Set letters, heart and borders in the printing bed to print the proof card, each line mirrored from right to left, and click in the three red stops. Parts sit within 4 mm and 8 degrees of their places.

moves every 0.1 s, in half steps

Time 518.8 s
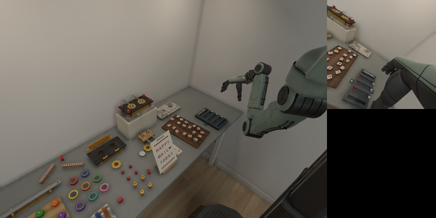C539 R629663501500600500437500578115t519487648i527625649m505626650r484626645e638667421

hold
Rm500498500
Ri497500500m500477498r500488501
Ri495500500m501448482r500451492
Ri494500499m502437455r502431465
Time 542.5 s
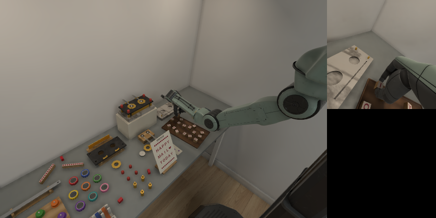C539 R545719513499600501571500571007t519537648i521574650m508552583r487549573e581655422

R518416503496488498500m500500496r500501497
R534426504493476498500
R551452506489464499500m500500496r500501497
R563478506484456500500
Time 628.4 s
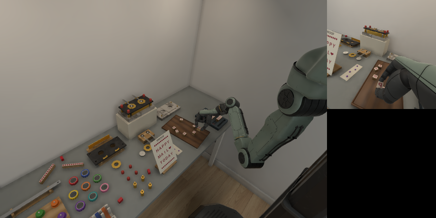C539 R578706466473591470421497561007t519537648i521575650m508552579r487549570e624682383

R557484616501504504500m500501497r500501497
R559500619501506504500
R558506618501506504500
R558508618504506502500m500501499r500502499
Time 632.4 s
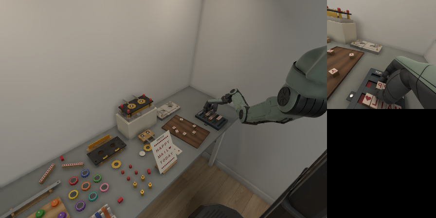C539 R605725522471591471431501572014t519534648i520579650m508554576r487552567e634656436

Ri500501500
R500496500
R500474500t500498500
R497448500t500499500m500500502r500499503
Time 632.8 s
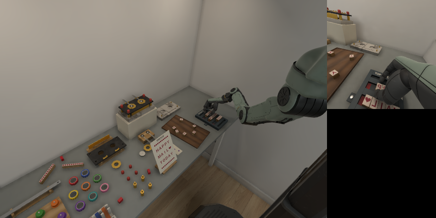C539 R605721522471591472431501573015t519533648i521580650m508553578r487551569e634657435

R490424500499504496500m500501505r500498506
R483410501497508492500m500500505r500499506
R476404502496512488500m500500503r500499506
R468408502498516484500m500498505r500499504
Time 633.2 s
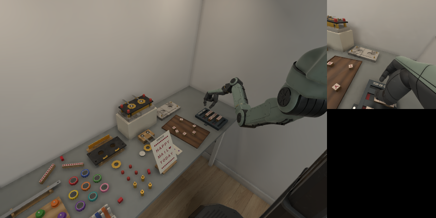C539 R601701522476593472437507578015t519533648i521580650m508553583r487549577e631659433

R463412501498520481500m500499506r500499503
R463416499499522483500m500499504
R465422497502520483500m500501502
R478452497501514489500m500501502
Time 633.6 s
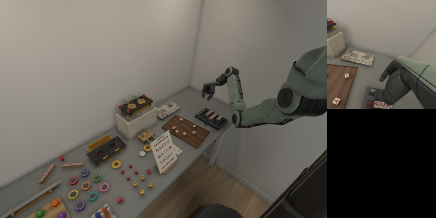C539 R594684522484596477451513586014t519533648i521580650m508552588r487548579e624660432

R493482501
hold
hold
hold
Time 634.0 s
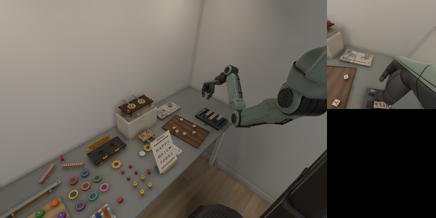C539 R594683522484596476453514587015t519533648i521580650m508553590r487548579e623660433

hold
R499500498 B500500501
B500500506
B500500513
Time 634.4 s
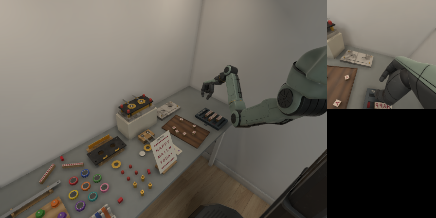C539 R592683522484596476451514586015t519533648i521580650m508553590r487548579e623660433

B500500521
R497500500 B500500528
R496500498 B500500535
B500500541
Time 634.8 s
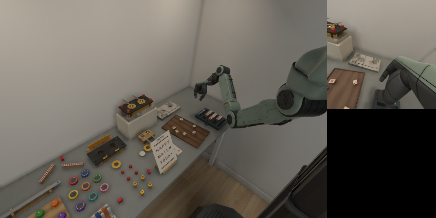C539 R579683518486596475445514582015t519533648i521580650m508553590r487548579e616660431

B500500546
B500500552
B500500557
R497500499 B500500560
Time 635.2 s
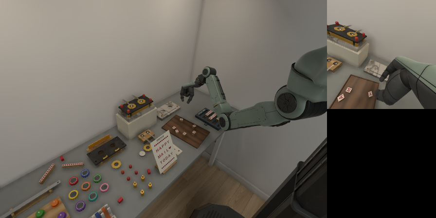C539 R550684504491596473431514571015t519533648i521580650m508553590r487548579e604660427

B500500562
B500500565
B500500567
B501500567
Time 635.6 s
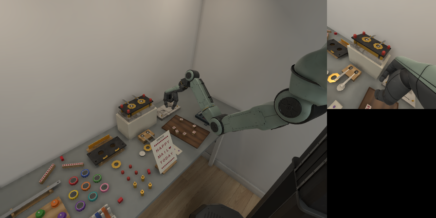C539 R521684484497596472418514556015t519533648i521580650m508553590r487548579e590660419

B501500567
B500500565
B500500563
B500500560
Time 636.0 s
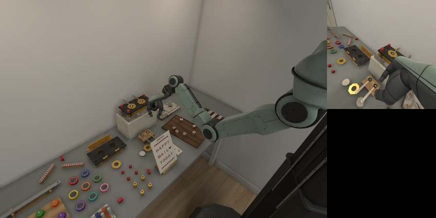C539 R497684458502596472409514539015t519533648i521580650m508553590r487548579e577660408

B500500556
B500500552
B500500547
B500500541
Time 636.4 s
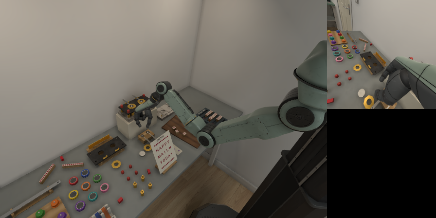C539 R483684435507596472404514524015t519533648i521580650m508553590r487548579e569660398

B500500535
R502500502 B500500528
R502500502 B500500521
B500500514
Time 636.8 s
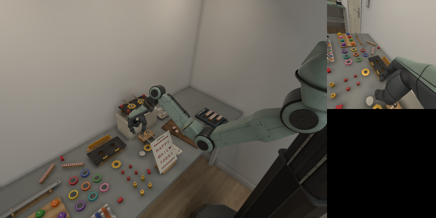C539 R477684423509596473402514516015t519533648i521580650m508553590r487548579e566660391

R502498502
B505500501
B515500500
B527500500
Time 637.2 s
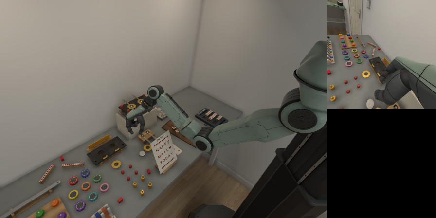C539 R473683422508596473402513516015t519533648i521580650m508553590r487548579e562660391

B537500500
B546500501
B551500501
B554500501
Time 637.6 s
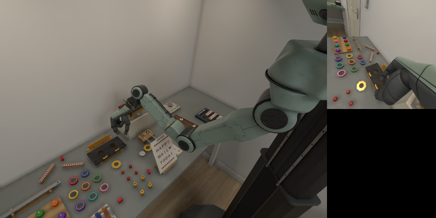C539 R451683421509596473402514516015t519533648i521580650m508553590r487548579e543660390

B555500502
B553500502
B547500501
B538500501
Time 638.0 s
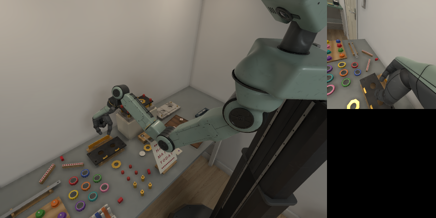C539 R428684420510596473402514515015t519533648i521580650m508553590r487548579e520659389

B528500501
R508496500 B517500501
hold
hold
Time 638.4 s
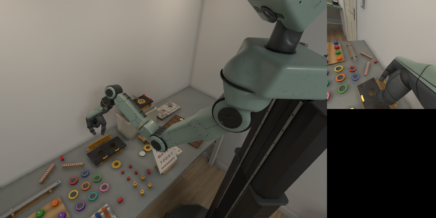C539 R422684420510596473402514515015t519533648i521580650m508553590r487548579e512660389

hold
hold
hold
R487510495500512500500t501499501i500498500
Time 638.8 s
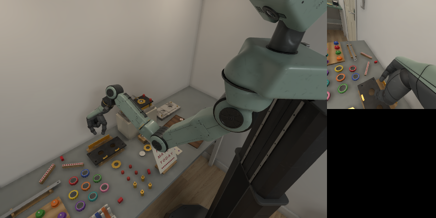C539 R423684420509596473402514515015t519533648i521580650m508553590r487548579e512660389

R477520486500526500500t500502501i500496500
R467530477500538500500t500504500
R455538472500550500500t500505499i500494499m500500499
R450544469501556502500t500501500i500499500m499500500
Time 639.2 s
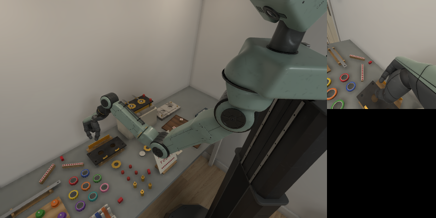C539 R414691415500596471412514546008t519536648i521575650m508553589r487548579e512663382

R449546466503556505500t500501500
R454546468502556507500
R458542469502554509500
R463540468504550509500m501500500
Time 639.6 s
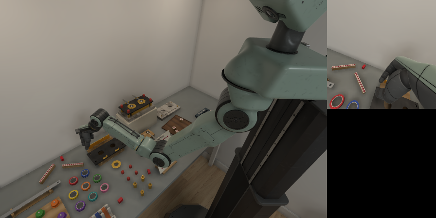C539 R403701408484596475438510578009t519536649i521576650m507553590r487548579e512666372

R465540468504548509500
R467540469503546511500
R468538469503542513500
R474536471505538514500
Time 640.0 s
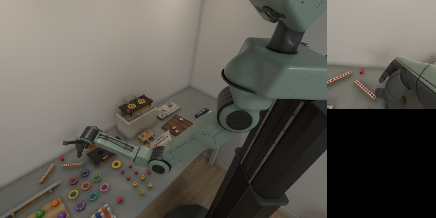C539 R396708403471594483463505593009t519537648i521576650m508553590r487548579e511666365

R478532474505534514500
R483524479503528511500
R489514487502518509500
R495506495500508506500
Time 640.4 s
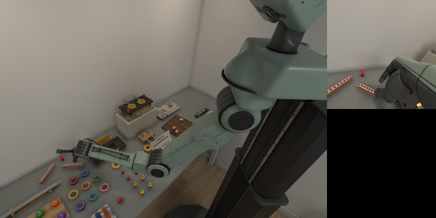C539 R392714398460591493483500599009t519537648i521576650m508553590r487548579e509666360

R499502498
hold
R500500500
hold
hold
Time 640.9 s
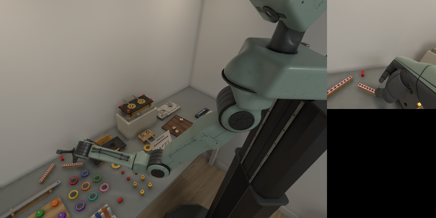C539 R392714398460591493483500599009t519537648i521576650m508553590r487548579e509666360

R482526498500502498500
R464552497
R464558495
R476552496
